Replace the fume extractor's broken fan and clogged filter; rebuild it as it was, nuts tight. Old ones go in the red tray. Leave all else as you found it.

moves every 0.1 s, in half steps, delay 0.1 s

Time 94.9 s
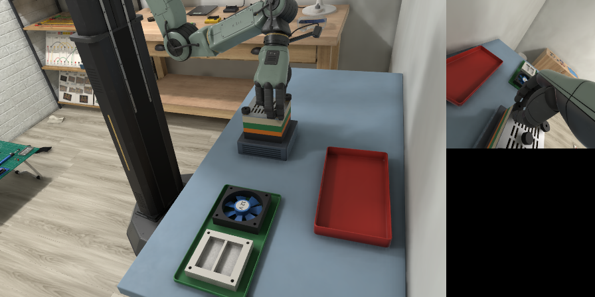C536 R524616446500600500458500409018t518537649i531575650m508574650r487548580e460585514

R497498499500440500500m500493497r500500496
R497498499500426500500t503518494i498490497r500500497
R500498500500422500500t503521493i498488496m499493497r500500497
R500498500499426498500t502522492m499492496r500501497
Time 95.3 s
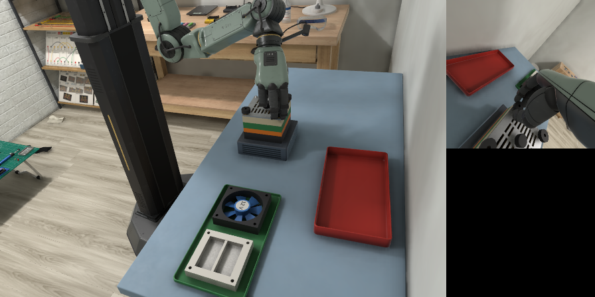C536 R524616446500600500495500400016t520539648i531575650m508573649r487549574e452588517

R499498498499428498500i498486495m500491496r500501497
R499498498499432498500i498486496m500491497r500501497
R500498500499434498500m500492497r500501497
R500498500501434497500
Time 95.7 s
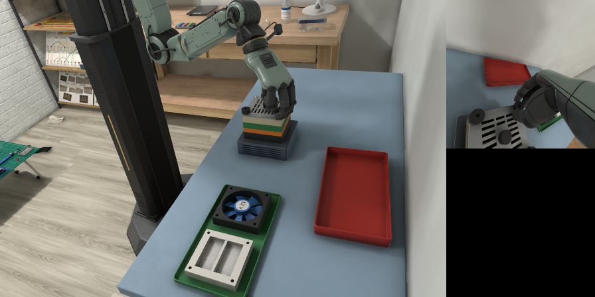C536 R524616445499600500548500412015t520539648i531574650m508573649r487550570e443589520

R500498500502434499500t501519494i497488496m500493497r500501498
R500498500500436500500t501517495i497489497m500494498r500501499
R500498500500434500500t501515495i498490497m500495498
R500498500500432500500t501514496
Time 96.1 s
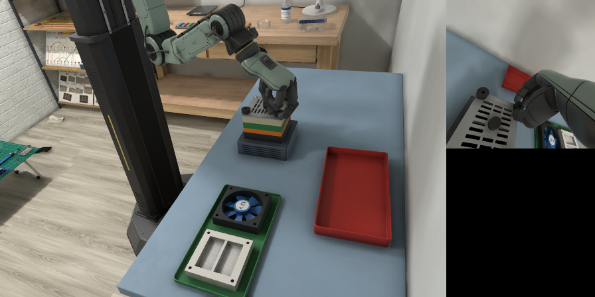C536 R524616445500600500584500446015t520539648i531574650m508573649r487551568e442589518

R500498500502428499500t501513496i499491497m500496498
R500498500502426499500t501512496
R500500500500420500500t501511497i498492498m500497499
R500498500501414502500t500510497i498493498
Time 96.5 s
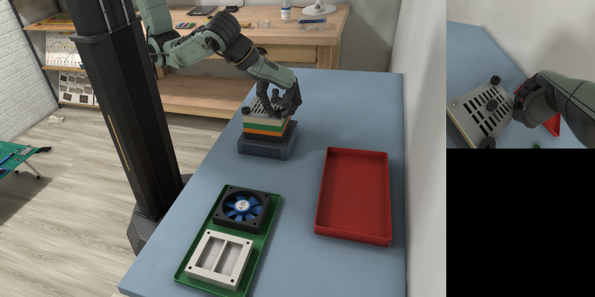C536 R524616445501600500600499498016t520539648i531574650m508573649r487551568e447587508

R500498500501422502500t500504499i500497499m500499499
R500498500503436501500t501500500i501500500m500500499
R498498501502480499500m500501500
R498498501500530500500t500499500i500501500m500501500
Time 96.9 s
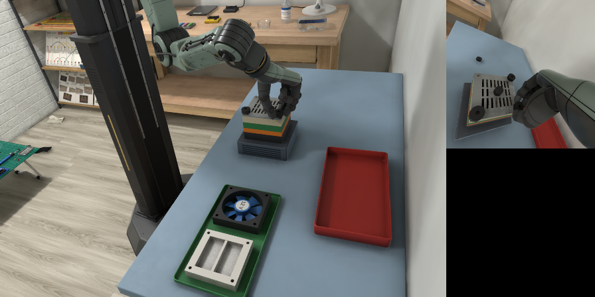C536 R524616445500600500585500553017t520537648i532575650m508574649r487551568e455581494

R499500503498564501500i499501500m500501500
R499500503500580500500t500498500i499503500m500502500
R498500501500584500500t500496500i500504500m500504500
R500500500500580500500t500497500m500504500
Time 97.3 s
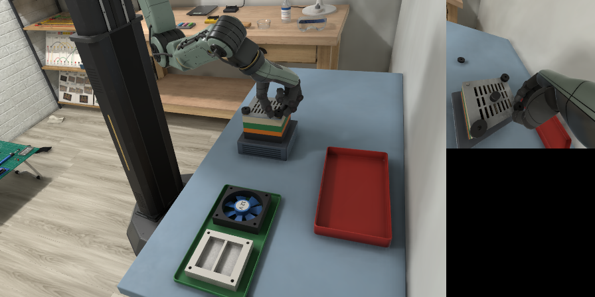C536 R524616445500600501599500517021t519536648i531577650m508576649r487551568e450585503

R500500500497576499500t500499500m500502500
R501500502497572499500i500501500r500498505
R501500502497570499500t500499500r500499506
R500500500498568501500r500499506
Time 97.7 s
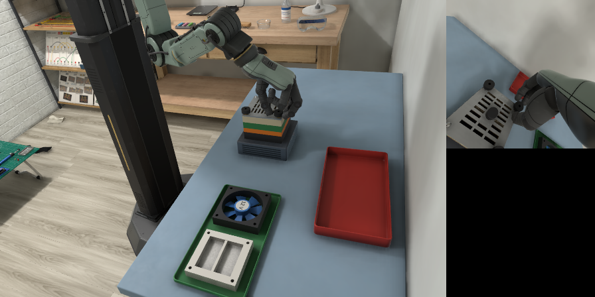C536 R524616445500600501592500460027t519533648i532580650m508580649r487551569e443589515

R500500500498566501500r500499506
R503498501497566499500r500499506
R503498501497566499500m501501500r500499504
R500500500498566501500
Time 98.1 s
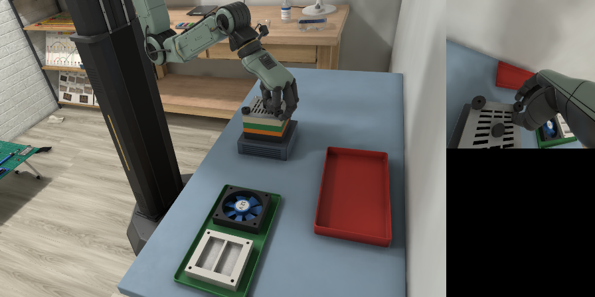C536 R524616446500600500561500420028t519532648i531580650m508580649r487549578e442589520

R500500500498568501500
R503500501500572500500
R504500500501576502500
R502500499499578503500i499498499
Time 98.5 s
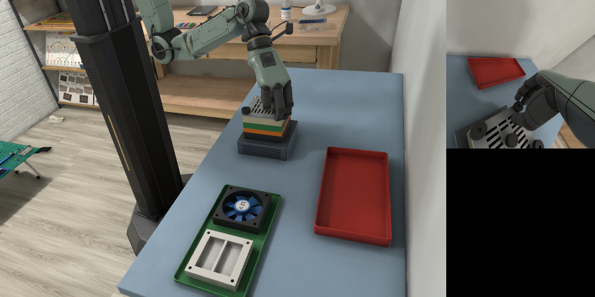C536 R524616446501600500512500401029t519532648i531580650m509581649r487548579e447589519

R502498499499572503500t500503500i499494499m500497500
R502498499501560502500t500504501m500496501
R500498500501540502500t500504500i500496500m500496500
Rt500504500i500497500m500495500
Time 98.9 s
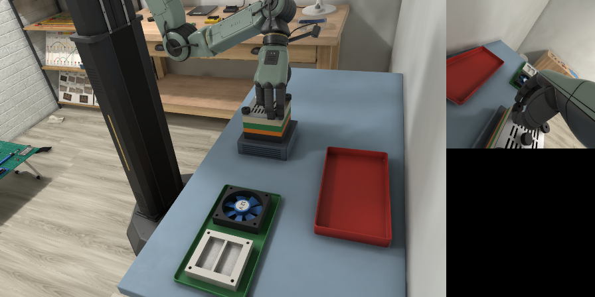C536 R524616445501600500460500408023t519535649i531576650m509578650r487548579e460585514

Rt501509497i499497499m499496498
R500500500500500500500t503524492i498490497m499490496r500500497
Rt504535486i498484494m499486493r500500496
Rt504530488i498485494m499488494
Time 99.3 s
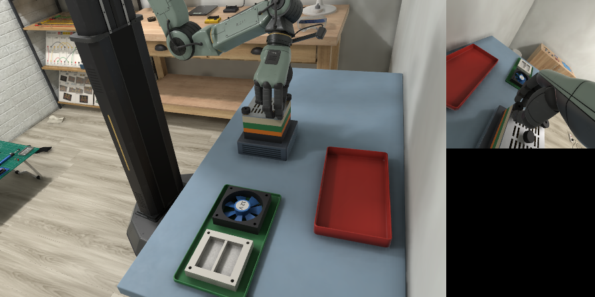C536 R524616446500600500454500411017t519538648i530574650m508574649r487548579e462585513

R499498498500486500500t504529489i498484495m499488495r500500497
R499498498500466500500t504527490i497486495m500489496r500500497
R499498498500446500500t503525491m500490496r500500497
R500498500500428500500t503523492i498487496m500492497r500501497
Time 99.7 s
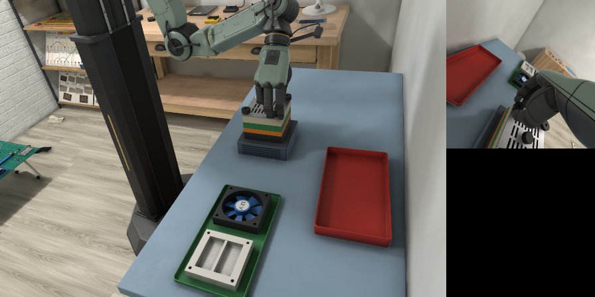C536 R524616446500600500465500406015t519539648i531574650m508573649r487548574e459586515

R500498500500422500500t502519494i499490497m500494498r500501497
R500500500499426498500t502517495r500501497
R500500500501428497500t502516495i499490497m500495498r500501497
R500500500501430497500t502515496i499491497r500501498
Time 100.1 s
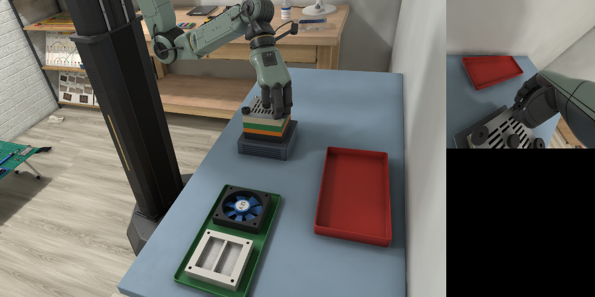C536 R524616446499600500519500402016t519538648i531574650m508573649r487549570e447589519

R500500500499434498500t501514496i499492497m500496498r500502499
R500500500500436500500r500502499
R498500501500434500500
R500500500500434500500t502516495i498491497m500494498
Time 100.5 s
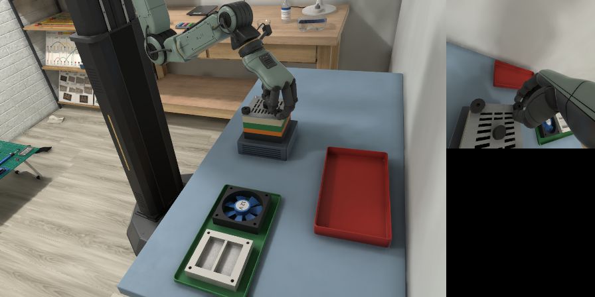C536 R524616445500600500565500424017t519538648i531574649m508573649r487552568e442589520

R500500500502436499500t502518494i498490497
R500498500502434499500t502519494i498489497m499493497
R500498500502428499500
R500500500500426500500
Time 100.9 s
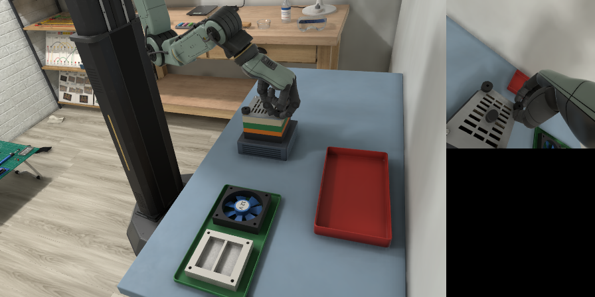C536 R524616445500600500594500466016t519539648i530575650m508573649r487552567e444589514

R500500500500422500500
R500498500501416502500
R500500500503418501500t501509498i499494499m500497499
R500500500503430501500t501500500i500499500m500499500
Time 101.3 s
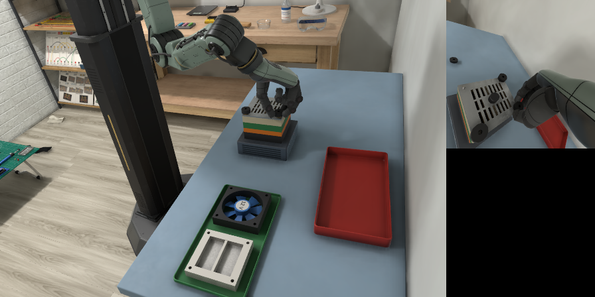C536 R524616445500600499597500525016t519539648i530575650m507573649r487552567e451585501

R498498501t500499500i500501500m500501500
R499500503500516500500
R498500504500556500500i500501500m500501500
R497500502500576500500t500500499i500502500m500502500
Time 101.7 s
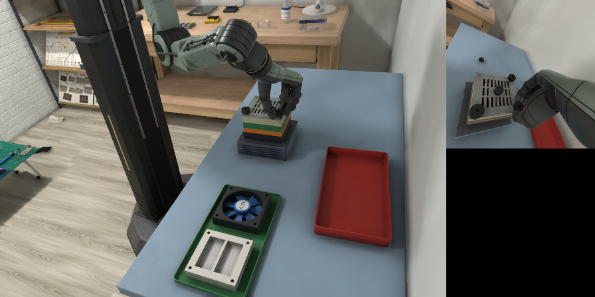C536 R524616445500600500588500548020t519536649i530576650m507574649r487552567e454582495

R498500501498584501500t501497500i500504500m500504500
R500500500498582501500m500503499
R501498502499578498500t500498500
R501498502497574499500t500499500m500501500r500498505
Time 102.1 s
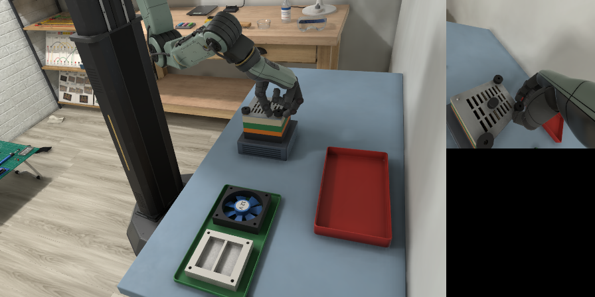C536 R524616445499600501600501491026t519534648i530579650m507579649r487552567e447587509

R500498500497570499500t500499500r500499506
R502498499497568499500m501501501r500499506
R502500499497568499500r500499506
R502500499497566499500r500498505
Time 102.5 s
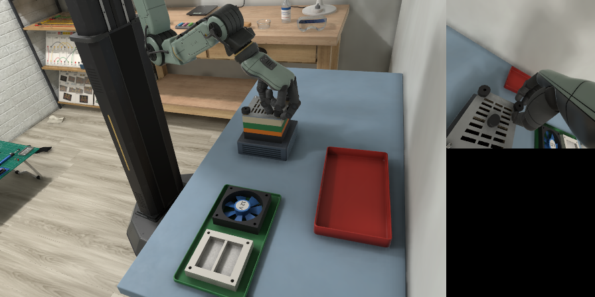C536 R524616446500600501581501442028t519533648i530580650m508580649r487551573e442589518

R501498502497566499500r500498504
R501498502498568501500
R502498499498570501500r500500502
R502498499498570501500t500499500r500500501
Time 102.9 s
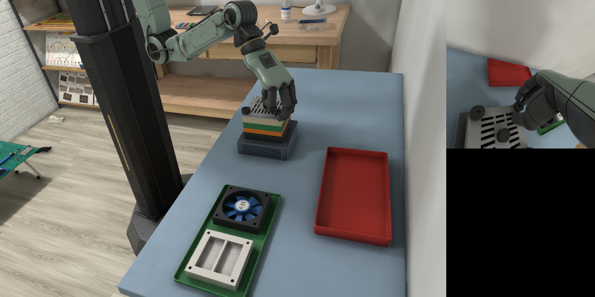C536 R524616446500600500542500409028t519533648i530580650m508580650r487548579e443589520

R502498499500572500500t500502500i500497500m500497500
R502498499500578500500t500504500i500495500m500495500
R503498498498576501500i500495500m500495500
R504498500499566503500t500503500i500496500m500495500
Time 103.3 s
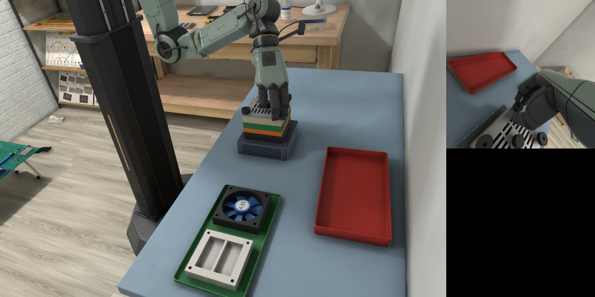C536 R524616446501600500488500401024t519534648i530577650m508578650r487548580e453587517

R503498501501540502500t501501500m500499500
R500498500500496500500t502516496i499491497m499493497r500500498
R498500501500456500500t504528489i498486494m499486493r500500496
R498498501500432500500t503528489i498486494
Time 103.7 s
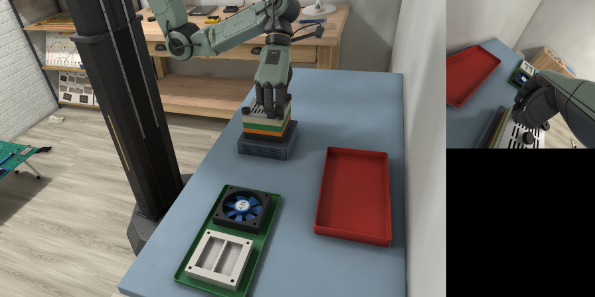C536 R525616445500600500462500408018t519537648i530574650m508575650r487548579e460586514

R497498499500424500500t502526491i498486496r500500496
R497498499499424498500i498486496m499486495r500500497
R497498499499426498500t501524492i498487496m499487495r500500497
R497498499499430498500t501521493i498489496m499489495r500501497
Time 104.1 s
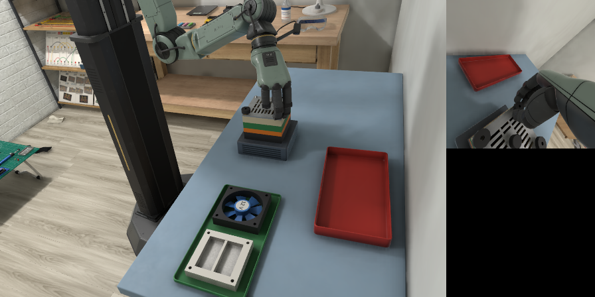C536 R524616446500600500515500401015t520539648i531573650m508574649r487548574e448589519

R497498499499432498500t500517494i498491497m500491496r500501497
R497498499499432498500t500514496i498492498m500493497r500501497
R497498499499434498500t500513496i498493498r500501497
R497498499500434500500t500512496
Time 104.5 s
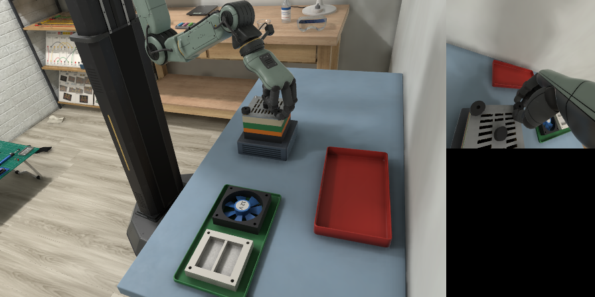C536 R524616446500600500563500422016t520538648i531573650m508574650r487549570e442589520

R499498498502434499500r500501498
R499498498502434499500r500502499
R497498499500430500500t500515496i499492497m500492497
R497498499500426500500t500517495i499491497m500491496
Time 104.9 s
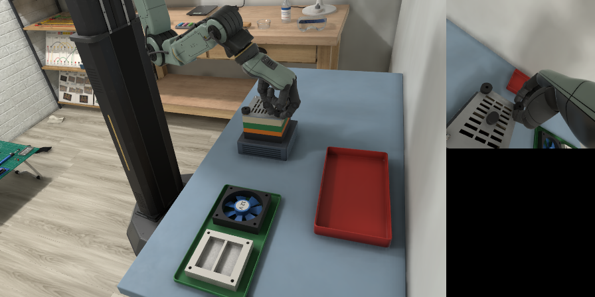C536 R524616445500600500592500462017t520538648i530573650m508574650r487551567e444589515

R499498498502422499500
R499498498502416499500
R499498498502416499500t500511497i499494498m499494498
R499498498503426501500t500503500i500499500m500498500
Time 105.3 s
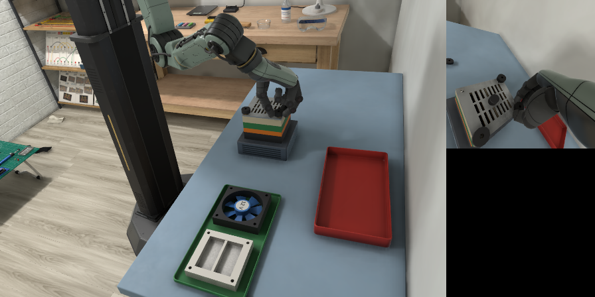C536 R524616445500600499598500520016t519538648i531573650m509575650r487552567e450585503

R499498498501450502500t501500500i500501500m500501500
R500498500500500500500t501500500i500501500
R500498500500544500500t500499500i500501500m500501500
R498500501500572500500m500501500
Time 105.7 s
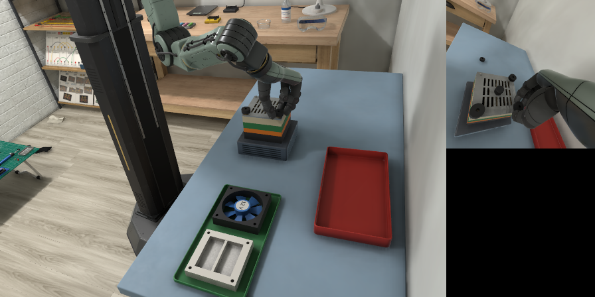C536 R524616445500600500587500550019t520536648i531574650m508576650r487552567e455582495

R499500503500584500500t499497500i500504500m500504500
R499500503500584500500
R500500500499578498500i499504499
R500500500497574499500t500499500r500498504
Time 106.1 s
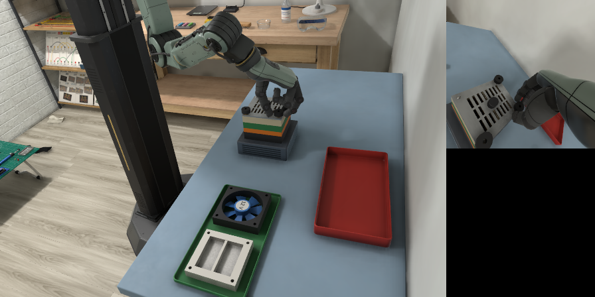C536 R524616445500600501600501493025t519534649i531578650m508580650r487552567e447587508

R501500502498570501500t500499500i500501500r500497507
R501500502498566501500r500497508
R501500502497564499500r500499507
R503500501497564499500r500500505
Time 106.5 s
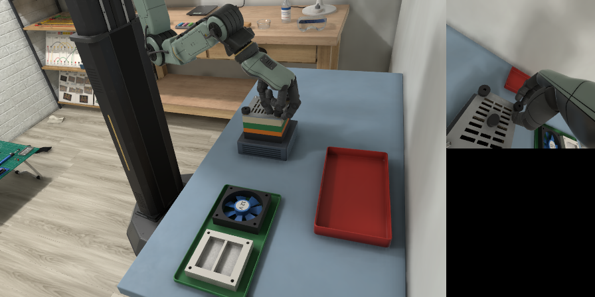C536 R524616445500600501582501443028t519533648i531580650m508580650r487549574e442589518

R503500501498566501500t501499500r500500503
R501500502500566500500
R501500502500568500500
R502500499499570503500
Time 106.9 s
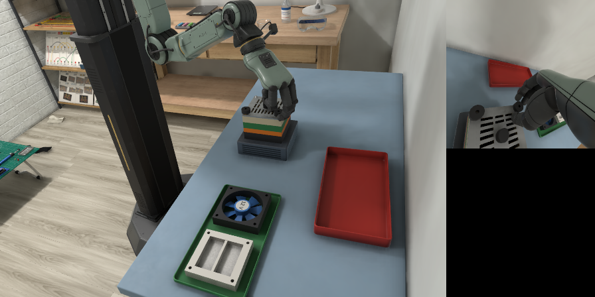C536 R524616446501600500544500410029t520532648i531580650m508580650r487549579e443589520

R502500499499572503500
R503500501501576502500
R503500501501576502500t500502500i500498500m500497500
R503498501499566503500t500504500i500495500m500495500
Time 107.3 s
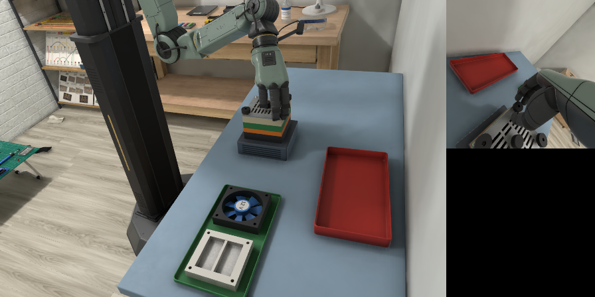C536 R524616446501600500490500400029t520532648i531580650m508580650r487549579e452588517

R503498501499552503500t500504500m500495500
R502500499501528502500t500504500i500495500m500495500
R500500500t500504500m500497500
Rt500505498i499498499m500497498
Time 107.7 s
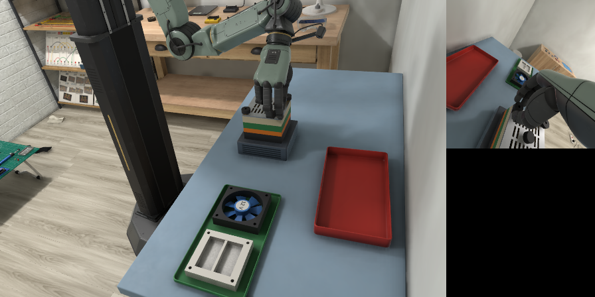C536 R524616445500600499454499411020t520536649i531575650m508575650r487549579e462585513

Rt501514496i499494498m499493497r500500497
Rt501518494i498492497m499492496r500500496
Rt501516495
R500498500500488500500i499492497r500500497
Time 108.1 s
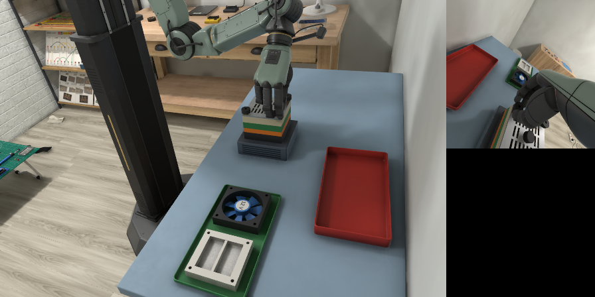C536 R524616446500600500454500411016t520538648i531573650m508573649r487549577e462585513

R498498501500466500500i499492498r500500497
R498498501500444500500t501515496m500493498r500500497
R498498501500428500500t501516495i498491497r500501497
R497500499499422498500t501518494i498490496m500491496r500501497
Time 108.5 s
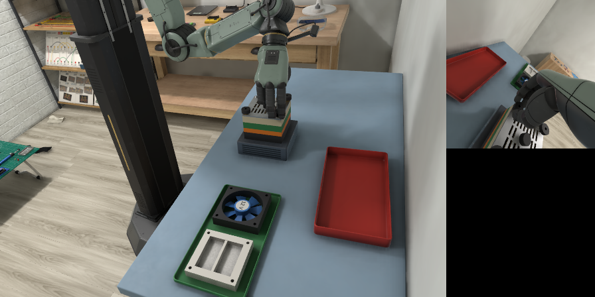C536 R524616446499600500476500403015t520539648i531573650m508573649r487549573e456587516

R497500499501426497500t501520494i498489497m500490496r500501497
R498500501500428500500t501518494m500491496r500501497
R498500501500430500500m500492497
R498500501501432497500t500515495i499491497m500493497r500502498
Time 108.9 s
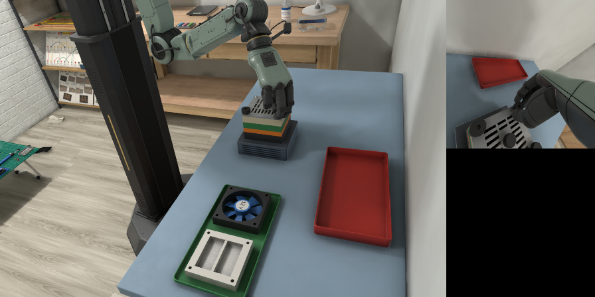C536 R524616445499600500532500405015t520539648i531573650m508572649r487550569e445589520

R498500501501434497500t500514496i499492497
R498500501500434500500t500513497m500494498
R498500501500434500500t500512497i499493498
R498500501502434499500
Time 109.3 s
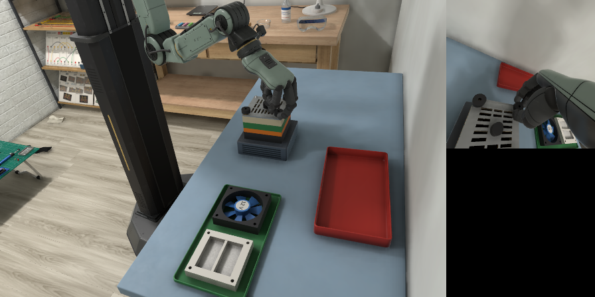C536 R524616445500600500574500433015t520539648i531573650m508573650r487552567e442589519

R498500501502432499500t500510497
R500500500502430499500t500509497i498494498m500495498
R500500500502426499500t500507498i499495498
R500500500501420502500m500496498
